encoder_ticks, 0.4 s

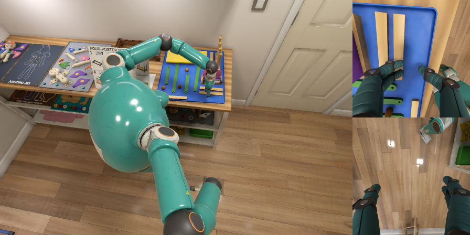R joints 64 134 -113 144 69 -36 -22, 112 -455 64, 1 1 -100, 64 77 1, 126, tips 0 -75 146, 12 74 147, -12 74 147. L joints 91 32 -86 77 -92 74 -65, 509 46 51, 1 1 -100, -63 -78 -1, 29, tips 0 23 145, 12 -23 147, -12 -23 147. Torso joints 473. Base. Camera -35 -505 1024, 23 45 -86, 84 -54 -5
2779,3567,767,3682,2833,1637,1803,126,0,-75,146,12,74,147,-12,74,147,3084,2417,1065,2927,1000,2890,1308,29,0,23,145,12,-23,147,-12,-23,147,473,0,0,2048

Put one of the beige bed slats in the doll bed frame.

2779,3567,767,3682,2833,1637,1802,126,0,-75,146,12,74,147,-12,74,147,3085,2395,1074,2827,1020,2898,1213,29,0,23,145,12,-22,147,-12,-22,147,473,0,0,2048
